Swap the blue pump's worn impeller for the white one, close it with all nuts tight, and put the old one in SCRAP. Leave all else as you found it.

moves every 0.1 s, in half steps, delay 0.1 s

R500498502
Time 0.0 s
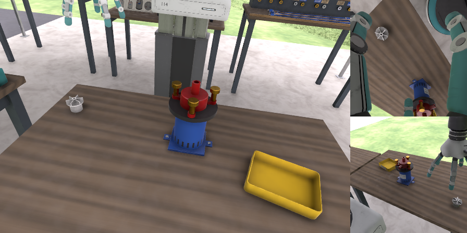C537 R440545428500600500598500481158t500410647i585472647m553573647r447573647l415472647e491426496

B504503500
B514509500
B526518500
B536524500
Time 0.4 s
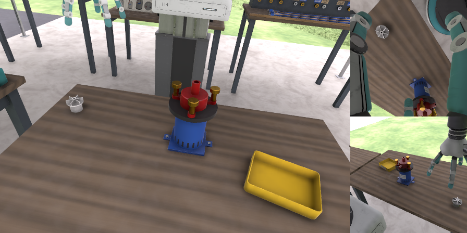C537 R442544423500600500598500481158t500410647i585472647m553573647r447573647l415472647e493426490

B539527500
B537525500
B529520500
B517511500
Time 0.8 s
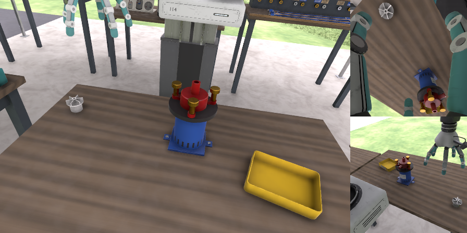C537 R450545403500600501598500481158t500410647i585472647m553573647r447573647l415472647e501426472

hold
hold
hold
hold
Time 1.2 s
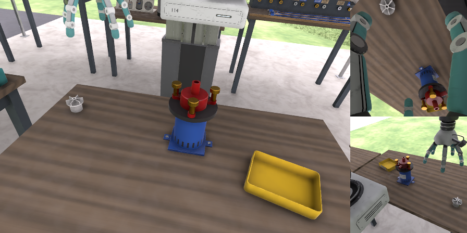C537 R450544404500600500598500481158t500410647i585472647m553573647r447573647l415472647e502426472

hold
hold
hold
hold
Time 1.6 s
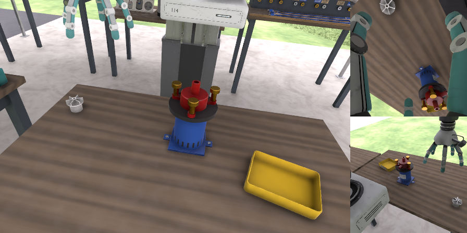C537 R450545403500600500598500481158t500410647i585472647m553573647r447573647l415472647e501426471

R518500495500516500500t500501500i499501500m499499500r501499500l501500500
R540502487500534500500t500505500i495502500m497496500r503496500l505502500
R559502480500554500500t500508500i492502500m495494500r505494500l508503500
R571502475500568500500t500510500i491503500m494492500r506492500l509503500
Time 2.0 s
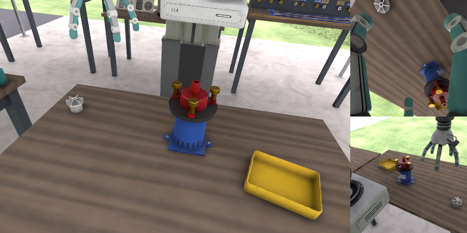C537 R456545401500600500593500464157t500413647i582474647m551570647r449570647l418473647e503426471

R585504471500574500500t500510500i491503500m494492500r506492500l509503500
R597506466498576500500t500508500i490503500m494491500r506491500l510503500
R605506464498576500500t500506500i490503500m494491500r506491500l510503500
R605506462500574500500t500505500i490503500m494491500r506491500l510503500
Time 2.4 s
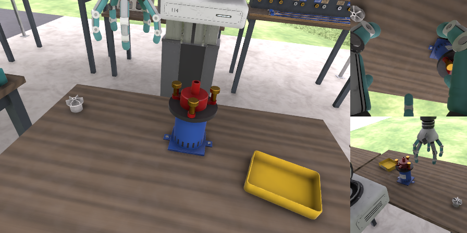C537 R479547392499600500554501416129t500426647i568478647m542558647r458558647l432478647e510425469

R603506462500572498500t500506500i490503500m494491500r506491500l510503500
R603506460498572498500t500507500i490503500m494491500r506491500l510503500
R605506460498574498500t500508500i490504500m493491500r507491500l510504500
R607506462500576498500t500508500i489504500m493491500r507491500l511504500
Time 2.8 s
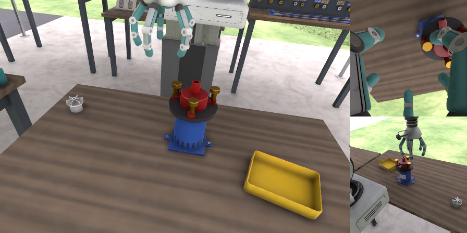C537 R502548383499600500502500400106t500434647i557481647m535547647r465547647l443481647e515426465

R599504464500578498500t500508500i489504500m493491500r507491500l511504500
R587504469498576500500t500508500i489503500m493491500r507491500l511503500
R571502475498564500500t500508500i489503500m493490500r507490500l511503500
R557502480498548498500t500509500i489504500m493490500r507490500l511503500
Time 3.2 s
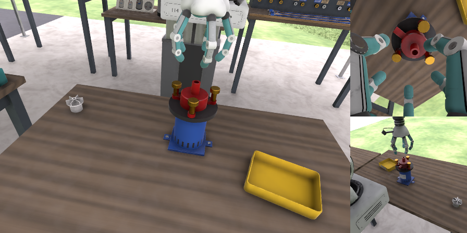C537 R521550376499600501450500413082t500445647i544486647m527537647r473537647l456486647e521429459

R534500489498526498500t500510500i488504500m493490500r507490500l512504500
R510500498500510498500t500511500i488504500m493490500r507490500l512504500
R498498502500502498500t500511499i488504499m493490499r507490499l512504499
Rt500511499i494502499m496495499r504495499l506502499
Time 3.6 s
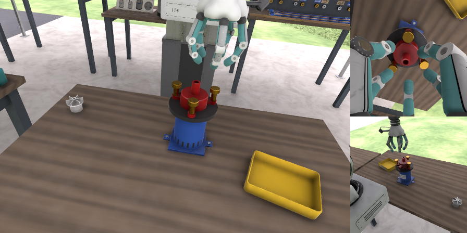C537 R526550374500600500440500420054t500457647i530490647m518525647r482525647l470490647e522429457

Rt500511500i494502500m496495500r504495500l506502500
Rt500512500i496501500m498497500l504502500
Rt500511500i496501500
R496496504t500508497i486504494m492488494r508488494l514505494
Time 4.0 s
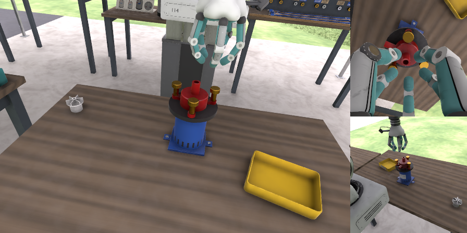C537 R526550374500600500440500420037t500472647i525492647m515521647r485521647l475492647e522429458

Rt500501500i499500500m499499500r500499500l501500500
Rt500501501
Rt500511495i488504493m492490493r508490493l512504493
Rt500501501i503499501m502503501r498503501l497499501
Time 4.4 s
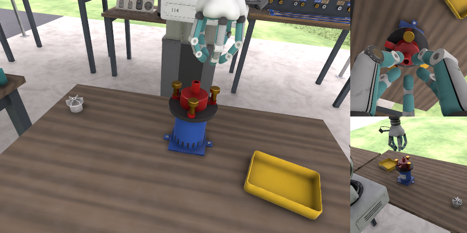C537 R526550374500600500440500420026t500477645i519494645m512516645r488516645l481494645e522429458

R500502504500508500500t500498501
R504510506500528502500
R508514508498552504500
R510516506496574504500r499501500
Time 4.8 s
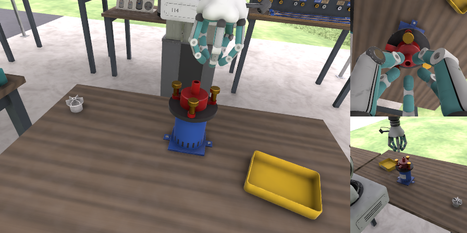C537 R526551375499600501429500430032t500475646i523492646m514519646r486519647l477493646e522429457

R510516508496588504500
R510516508496592504500
R510514506494594504500
R510516506492594504500
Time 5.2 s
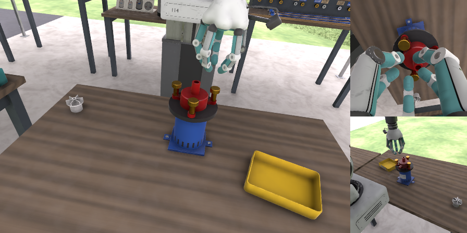C537 R529555375495600500401495487033t500475646i524492646m514520646r485520646l476492646e524430456

R508516508492592504500
R506516508492592504500
R506516506490594502500
R506518506490590502500
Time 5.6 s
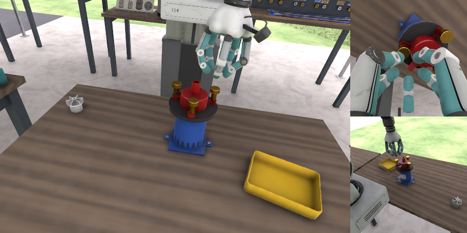C537 R531559376491600499417493555033t500475646i524492646m514520646r485520646l476492646e526431455

R504520506492574502500
R502522504492556502500
R500522502496530502500
R500518502498508500500
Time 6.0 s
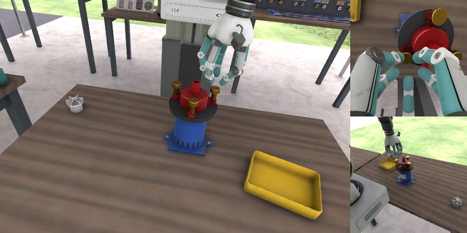C537 R532564377488599498453496588033t500475646i524492646m514520646r485520646l476492646e527432452

R498510502
R498502504
R498498502500500500500
hold
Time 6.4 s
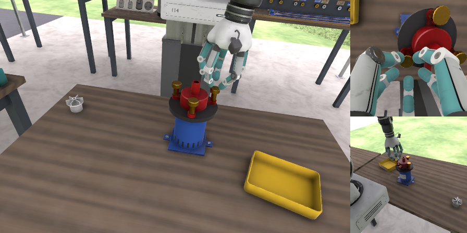C537 R532566377488599498454497589033t500475646i524492646m514520646r485520646l476492646e527433451

R498500502
R500510502
R500520500
R500522500
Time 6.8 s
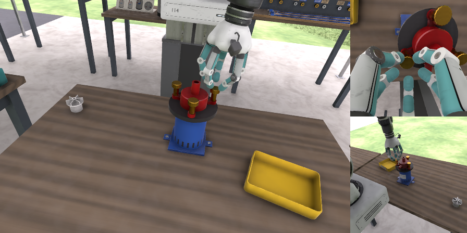C537 R532569376488599498454496589033t500475646i524492646m514520646r485520646l476492646e528434449

R500518502
R498512504
R498508502
hold
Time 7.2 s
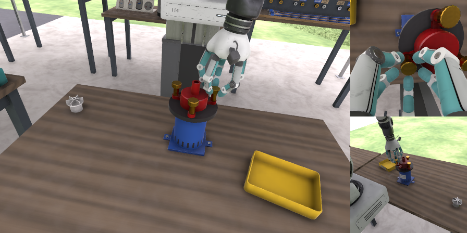C537 R532572376488599498454496589033t500475646i524492646m514520646r485520646l476492646e528436447

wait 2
Rt500502500i498501500m499498500r501499500l502500500
Rt500505500i496502500m497496500r503497500l504501500
Rl505501500
Rt500505500i495501500m497496500r503496500l505502500
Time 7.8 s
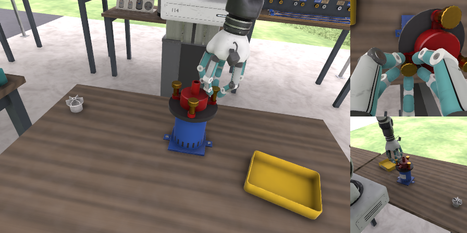C537 R532572376488599498454497589028t500478647i521493647m513518647r487518646l479493647e528436447

Rt500505500i495501500m497496500r503496500l505502500
Rt500499500i499500500m500499500r503496500l505502500
R498498504t500505497i492502496m495493496r504494496l508502496
Rt500514492i481506488m488483488r511484488l519506488
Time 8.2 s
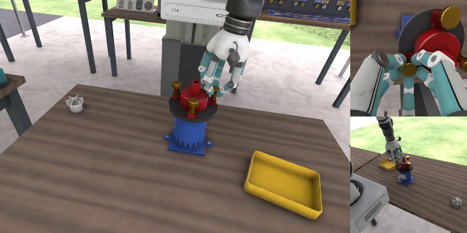C537 R533572376488599498454497589023t500480647i519494647m512516647r489516647l482494648e528436447

Rt500521488i472509481m483477481r516478482l526509481
Rt500520488r515479483
R498496502500498500500r515479483l525509482
R498496502502488500500t500520488i473508481m483477481r515478482l526509481
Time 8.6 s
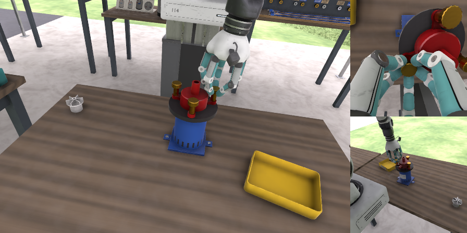C537 R532573376489599498454497589020t500482646i518495646m511515646r490515646l483494646e528436447

R498496502502474500500i472508481r516478482
R498496502504456502500t500520487i471508480m483476480r516478481l527510480
R498496502506438502500t500521487m483476479
R498496502510418502500i471508479m483475479r517477480l528510479
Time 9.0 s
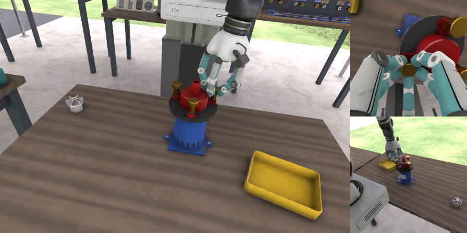C537 R532573376488599498433494574020t500482646i518495646m511515646r489515646l484494646e528436447

R498496504512402502500i470508478m482474478r518476479l528510478
R498496504512396504500
R498496504512396504500
R498496504514396503500i471507480m483474478l528511478
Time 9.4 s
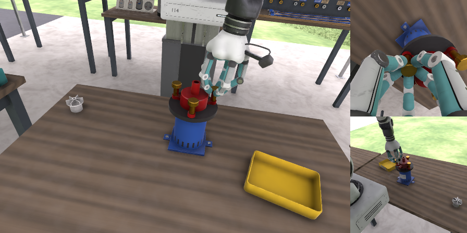C537 R532573376489599497401489501020t500482645i518496645m510515646r489515646l483494646e528436447

R498496504514394503500
R498496504512394504500
R498496504512394504500i471505481r519476478
R498496504514394503500
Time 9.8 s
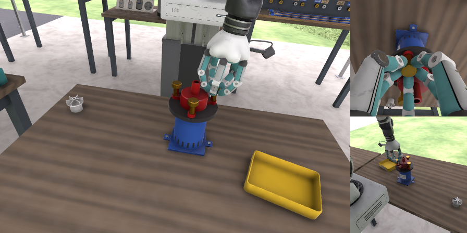C537 R532573376489599497431490429020t500483645i517496645m509516646r489515646l483494646e528436447

R498496504514396505500
R498496504512396506500
R498496504512394506500i472504482m485473479r520476477l529513477
R498496504514394505500
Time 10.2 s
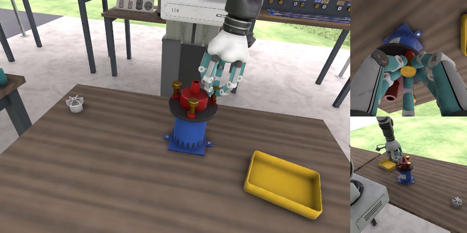C537 R533573376489599497502497400020t500482646i517496644m509515645r488515646l483494647e528436447

R498496504514394505500
R498496504512394506500i473504483m487474481l530514476
R498496504512394506500
R498496504512396506500
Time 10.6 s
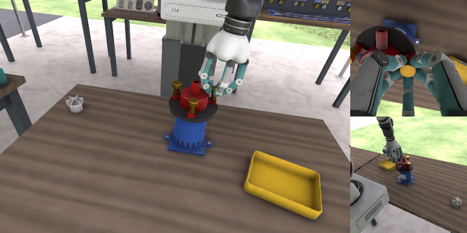C537 R533573376489599497573506432020t500481646i517495645m509514645r489514646l482493647e528436447

R498496504512396506500
R498496504512394504500
R498496504512394504500t500523485i473505482m487476482r519477479l530515475
R496496504512394506500
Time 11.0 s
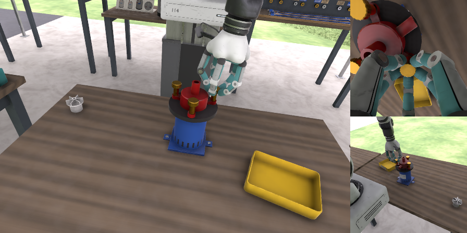C537 R533572376490599498599510505019t500481647i517494645m510513645r490514645l483493647e528436447

R498496504510394506500
R498496504510394504500
R496496504512396504500i471506481m485478483r517478481l529514476
R496496502512400506500
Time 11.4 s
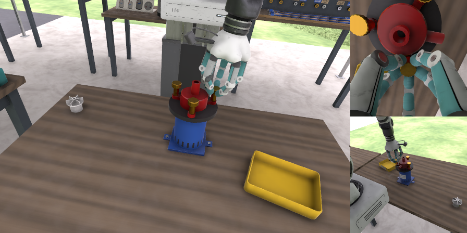C537 R533572376489599498566509575019t500481647i518493646m511513645r491514645l483494646e528436447

R498496502506434504500
R496496504502474502500i470507480m483477482r516477481l529512477
hold
Ri470508479r515477481l529510478
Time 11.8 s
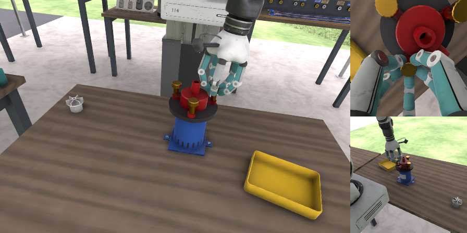C537 R533572376488599498540506591020t500481646i518493646m512513646r491514645l484495645e528436447

Rt500519489i475506484m485481486r512481486l524509483
R496494504t500508496i490503495m494492495r505492495l510504494
R496490502498502500500t500499500i500500501m500499500r501500500l500501500
R496480502498512498500i501500500m501500500r500501500l499500500
R496470502498526498500t500500499m501500499
R498476502494556498500t500500499i501500499m500501499r500500499l501500499
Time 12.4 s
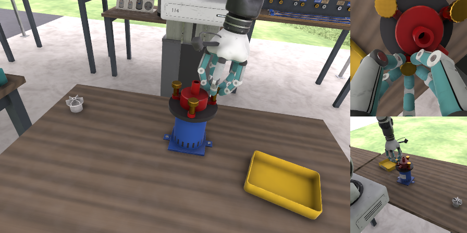C537 R532571376489599498543507590024t500479647i519492647m513514646r490516646l481494647e528435448

R498492502490586498500t500497500i503499500m501503500r498501500l498499499
R500500500488600496500i504499500m501504501r497503501l496499500
R500498500490604496500i503500500m501504501r497503501l496498501
R498498502490604498500t500499500
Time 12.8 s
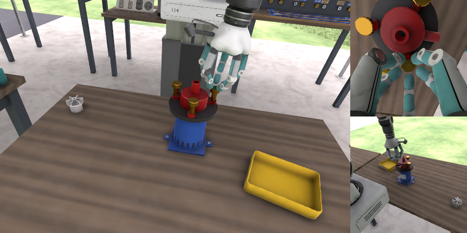C537 R532568376490599498585510552027t500477647i521492647m514516646r489517645l480494646e527434449

R498498504490604498500m500502501r498501501
R498498504488604498500
R498498502488604498500m500501500
R498498502488604496500
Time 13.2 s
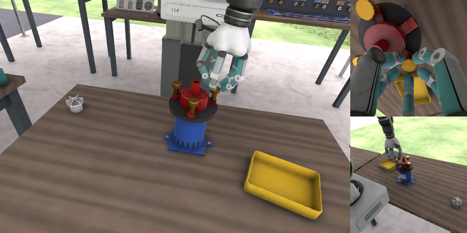C537 R532568376489599498597510476031t500476647i523492647m514519647r486519647l478493647e527434449

R498498502490604496500
R498498502490604498500
R500498502490604498500
R500498502488604498500
